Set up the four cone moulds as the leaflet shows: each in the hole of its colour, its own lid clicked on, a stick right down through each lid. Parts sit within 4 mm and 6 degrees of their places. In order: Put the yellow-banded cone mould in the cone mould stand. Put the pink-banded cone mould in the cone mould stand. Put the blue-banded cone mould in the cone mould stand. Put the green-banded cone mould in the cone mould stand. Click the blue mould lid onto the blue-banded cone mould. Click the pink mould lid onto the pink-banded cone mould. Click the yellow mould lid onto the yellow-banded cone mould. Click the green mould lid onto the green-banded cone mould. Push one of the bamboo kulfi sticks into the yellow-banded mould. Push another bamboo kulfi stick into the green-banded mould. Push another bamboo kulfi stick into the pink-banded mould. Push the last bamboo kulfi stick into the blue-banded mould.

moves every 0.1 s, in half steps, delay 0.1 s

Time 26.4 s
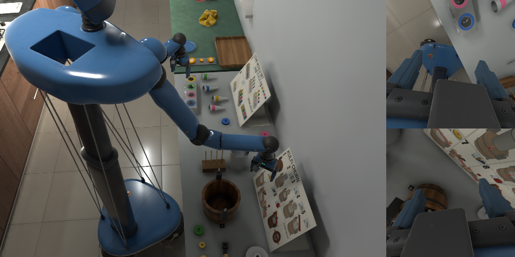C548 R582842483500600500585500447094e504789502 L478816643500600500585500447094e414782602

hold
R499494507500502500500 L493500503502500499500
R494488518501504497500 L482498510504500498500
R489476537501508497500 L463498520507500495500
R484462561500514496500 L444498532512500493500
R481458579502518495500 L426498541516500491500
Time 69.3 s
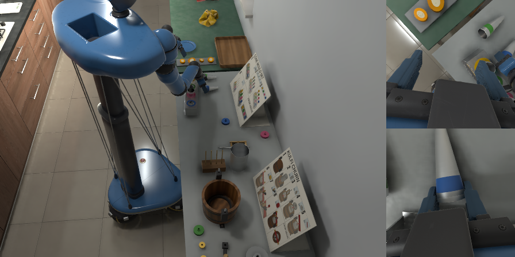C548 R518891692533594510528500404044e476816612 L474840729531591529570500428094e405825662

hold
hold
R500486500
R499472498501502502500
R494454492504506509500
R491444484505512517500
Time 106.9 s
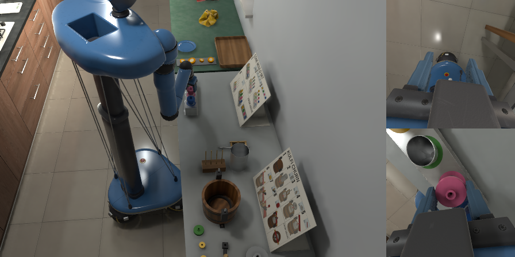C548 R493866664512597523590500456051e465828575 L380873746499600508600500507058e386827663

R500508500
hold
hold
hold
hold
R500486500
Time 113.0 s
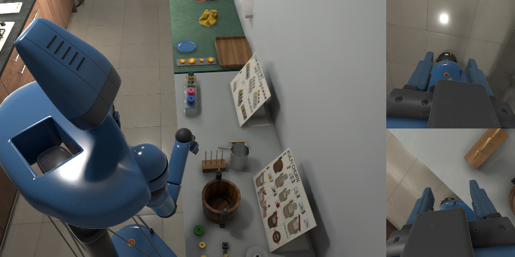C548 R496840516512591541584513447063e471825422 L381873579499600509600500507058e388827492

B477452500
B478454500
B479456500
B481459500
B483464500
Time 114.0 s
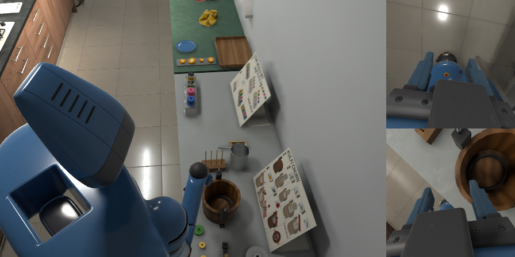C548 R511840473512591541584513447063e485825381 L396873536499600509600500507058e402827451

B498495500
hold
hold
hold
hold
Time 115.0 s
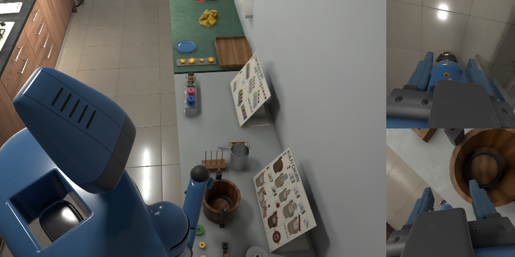C548 R512840471512591541584513447063e485825380 L396873534499600509600500507058e402827450

R527500482498510501500
R549500467499520503500
R571498451499526503500
R585500443499532503500
R589500439497536503500
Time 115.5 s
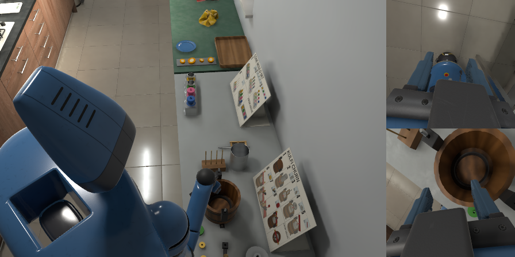C548 R524840462516591537573514434068e488826376 L396873534499600509600500507058e402827450

R591500438497536503500
R591500438496536502500
R591500436496536502500
R591500436496536502500
R590500435497536503500
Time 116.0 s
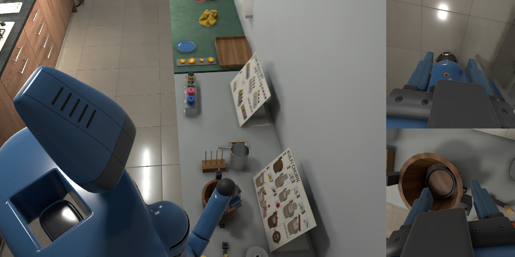C548 R549840445525593528546514412068e493825373 L396873534499600509600500507058e402827450

R588500431497536503500
R585500428496536502500
R582500427496536502500
R579498424497536503500
R577498420497536503500
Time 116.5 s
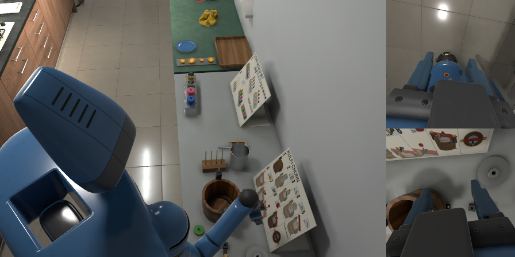C548 R573840425529594516513513402068e502824373 L396873534499600509600500507058e402827450

R575500419496536502500
R571504416496536502500
R566508414496538502500
R563514413497538503500
R557524413497538503500
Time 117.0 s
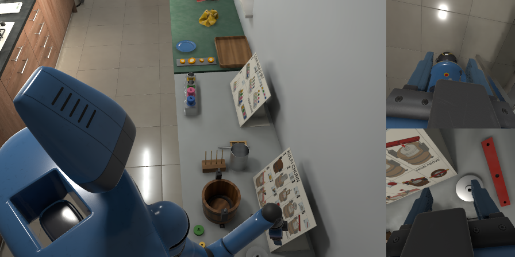C548 R593842401530595503477510403068e511821370 L396873534499600509600500507058e402827450

R553532413496538502500
R546540414496536502500
R542548413497536503500
R536554416497538503500
R533560417496538502500
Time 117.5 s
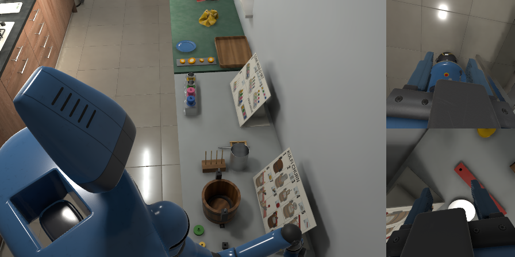C548 R606853377525596491444507417068e517819364 L396873534499600509600500507058e402827450

R529564419496538502500
R529564419497536503500
R529562419497536503500
R528562421496536502500
R525564429496534502500
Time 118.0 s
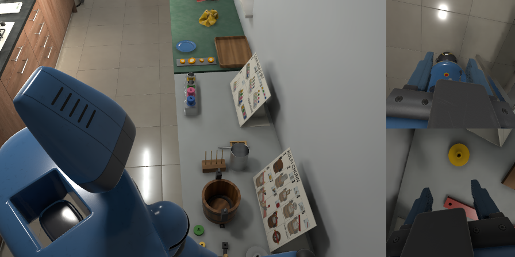C548 R614871354516597481418502442068e526815359 L396873534499600509600500507058e402827450

R521560441498528501500
R511548465498520501500
R504534488498510501500
R500516500
hold
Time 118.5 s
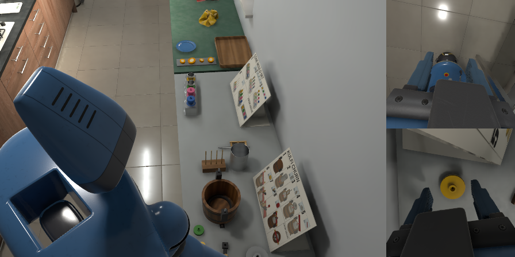C548 R618884343510597476409500459068e534810356 L397873534499600509600500507058e402827450

hold
R501500502
hold
hold
R498508501
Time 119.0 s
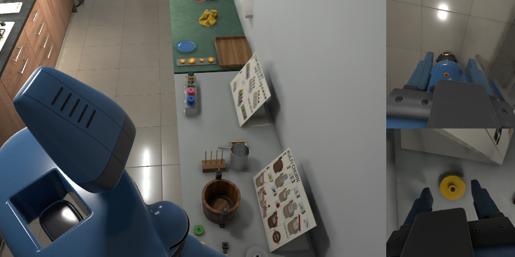C548 R618884343511597476409500459068e534810356 L396873534499600509600500507058e402827450

R496518502
R496526502
R498530501
R500528500
R500522500
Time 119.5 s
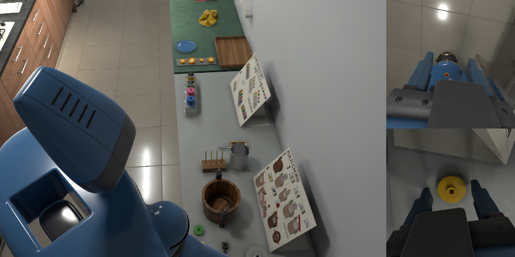C548 R617890343511597476409500459068e535808356 L396873534499600509600500507058e402827450

R500512500
hold
hold
R498498501502502499470
hold
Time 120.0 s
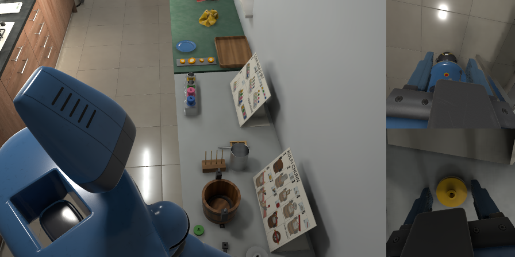C548 R617893343511597476409500459068e536808356 L396873534499600509600500507058e402827450

R500500500500500500500
hold
hold
hold
hold
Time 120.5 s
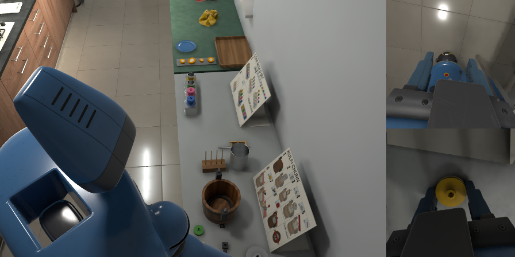C548 R617893344511597477409500460052e536808356 L396873534499600509600500507058e402827450

hold
R500488500 L510500492500502500510
R499474503500498500500 L520500481500504500500
R492458512500490500500 L537498465500508500500
R484448524501480502500 L557498448498512501500
R480446534499472503500 L567500437498516501500
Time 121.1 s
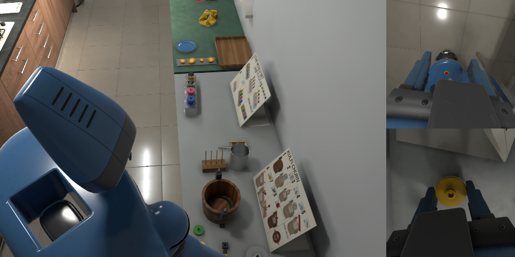C548 R616884347512597478412500452052e530813357 L405873527499600508600501501068e404828443

R476450542500468504500 L574500433498518501500
R475454545502466504500 L576500432497516499500
R475456545502464504500 L576500432497516499500
R473456546500464504500 L576500432497518499500
R473454546500464504500 L577500431497518499500
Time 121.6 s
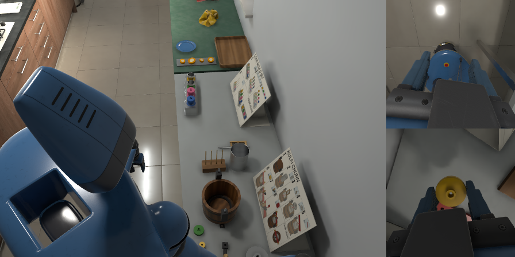C548 R609871359516597483432498426052e520818360 L425873508500600507599501485068e402828429

R473454546502464504500 L577500431497516499500
R475456545502464504500 L577500431497516499500
R474460548500466504500 L577500431497518499500
R473466550500466504500 L576502432497518499500
R472472553502464504500 L575502430497516499500
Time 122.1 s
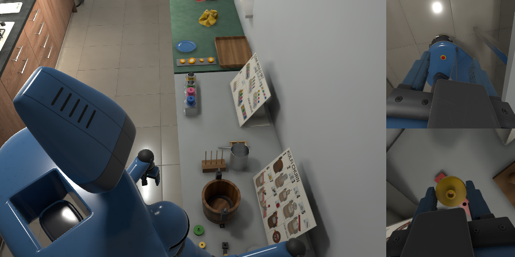C548 R602859372518598489461497408052e515820363 L446873488500600505595502469068e396828424

R468478554502464504500 L577500431497516499500
R467484555502466504500 L577500431497518499500
R467490557502466504500 L577500431497518499500
R466496560502464504500 L577504431496518500500
R464500560502464504500 L580506432496518500500
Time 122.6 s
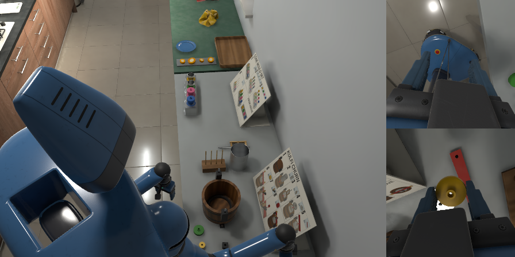C548 R593855388518598496495497400052e510822366 L467874469500600504588502453068e397828430

R464500560502466504500 L579508430497516499500
R464500560502466504500 L577508431497516499500
R464500560502464504500 L577510431496518500500
R464500560502464504500 L577512431496518500500
R464500560502466504500 L578514433497518499500
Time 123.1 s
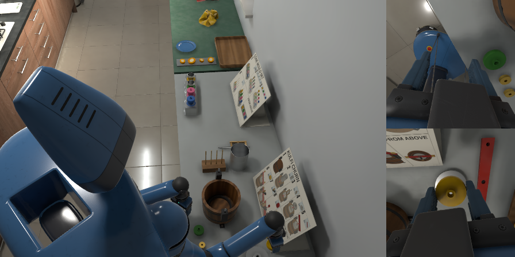C548 R583855405515599502529498404052e507823370 L488877450500600502580501439068e410828434

R464500560502466504500 L578514433497518499500
R467500555502468504500 L570520439496516500500
R471500549501472502500 L557524450497514499500
R480498534501480502500 L535526470497510499500
R487498521501488502500 L514524488497506499500
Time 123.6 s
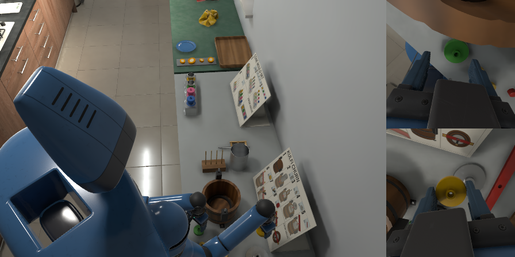C548 R575856419511599506554500416052e505822373 L504883435500600500570501429068e424826434

R493498509501494502500 L505516496
R497500503500498500500
R500500500
hold
hold
hold
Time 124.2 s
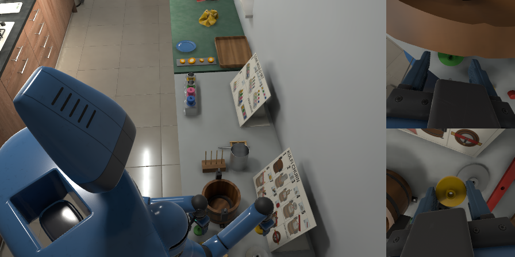C548 R574856420510599507556500417052e505822374 L505885435500600500570500428068e425826434

L501508502
L503518501
L504526500
L503532501502500499500
L501528502
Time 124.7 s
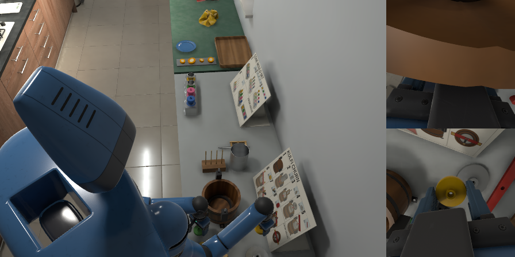C548 R574856420510599507556500417052e505822374 L505891435500600500570500428068e425826434

L500520500
L500510500500500500500
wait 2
L500500500500500500470
L500500500
hold
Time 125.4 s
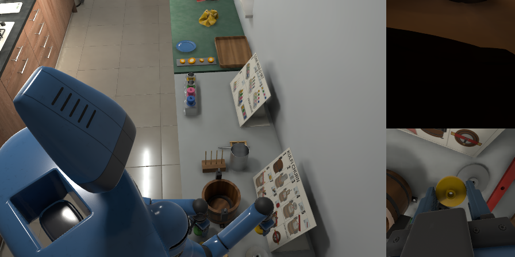C548 R574856420510599507556500417052e505822374 L505894435500600500570500428068e426826434

hold
hold
hold
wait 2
R498492512500498500500 L500488500
R497482525500494500500 L500474500
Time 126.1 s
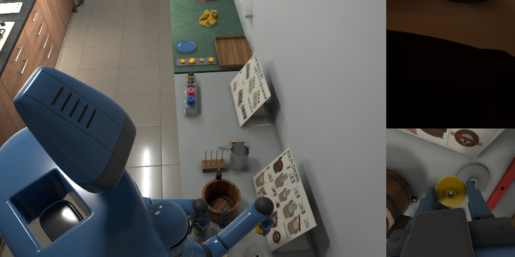C548 R574855420510599507556500417052e505822374 L505893435500600500570500428051e426826434

R495470550500488500500 L500452500
R491464573500484500500 L500434500
R491474584500484500500 L500426500
R492490586500484500500 L498428501
R493496566500488500500 L500446500
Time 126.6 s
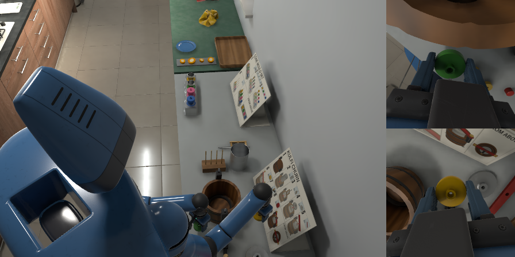C548 R573849438509599508566500425052e511817385 L505877435500600500570500428051e426826434

R495498539502494499500 L500468500
R498500516 L499486498
R500498504500498500500 L499496498
R500498500
hold
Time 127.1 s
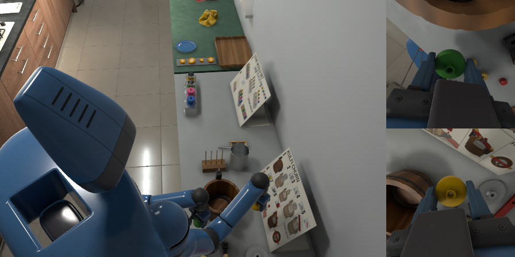C548 R572848446509599508570500428052e512815388 L505871435500600500570500428051e426825434

L500498500
R500492500e499492498 L500490500e500492500
R500476500e499478498 L500476500e500476500
R499460498e500464500 L500462500e500464500
R497450499e502458499 L499452498e500460500
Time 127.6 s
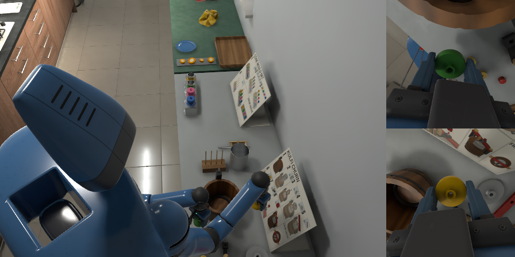C548 R572845446509599508569499428052e512811388 L505867435500600500570500428051e427821434

R498450501e503458501 L497450499e500458500
R500454500e502458499 L498454501e500460500
R500460500e499460498 L500462500e500460500
R500460500e499460498 L500460500e500460500
R499462498e499460498 L500460500e500460500
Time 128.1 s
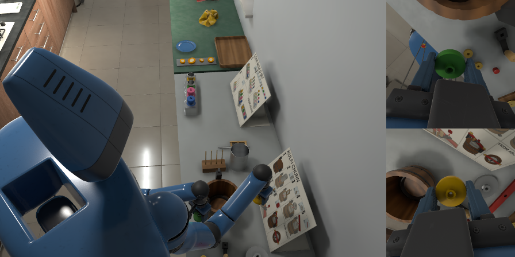C548 R572832446509599508569499428052e512799388 L505855435500600500570500428051e427809434

R499460498e499460498 L500460500e500460500
R500464500e499462498 L500466500e500460500
R500476500e498466496 L500478500e497466499
hold
R500500500 L500498500
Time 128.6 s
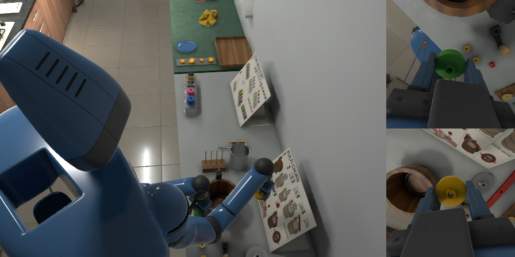C548 R572823445509599508569499428052e512790388 L505846435500600500570500428051e427800434

hold
hold
hold
hold
B501503499
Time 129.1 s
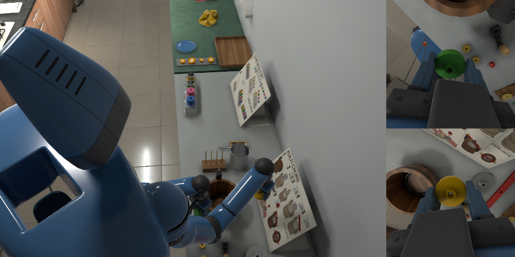C548 R572824446509599508569499428052e512791388 L505846435500600500570500428051e427801434

B503508498
B505512497
R498500505500500500500 B507516497
B509521496
B510525494
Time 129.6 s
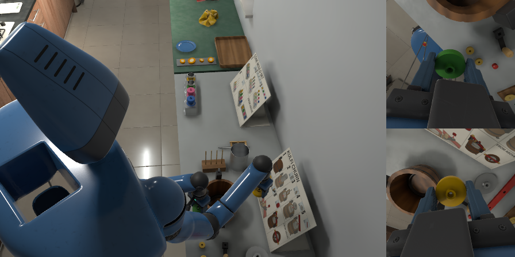C548 R570824451509599508569500427052e509791395 L503846442500600501569501427051e424801441

B512528493
R498498501 B514532493
B515537492
B517540491
L497500503 B519543490
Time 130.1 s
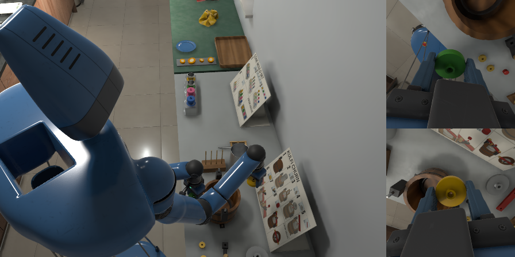C548 R565824466509599508566500425052e502791411 L498846458500600501567501425051e419801460

B520547490
B521550489
B522553488
B523555487
B525558487
